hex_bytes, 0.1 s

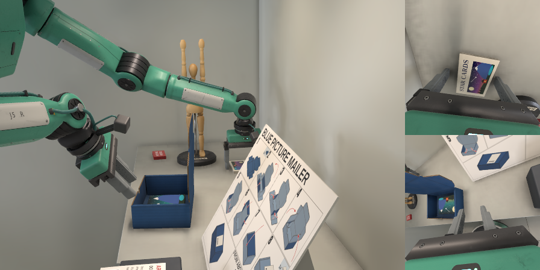R -161 328 880, 48 79 39, 8 41 -91, 36. L 122 483 1455, -1 98 18, -100 0 -9, 101. Base. Camera 1266, -1 25 97, 100 3 0

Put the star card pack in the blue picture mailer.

802803803800800800AC680080080080080080012D800800800
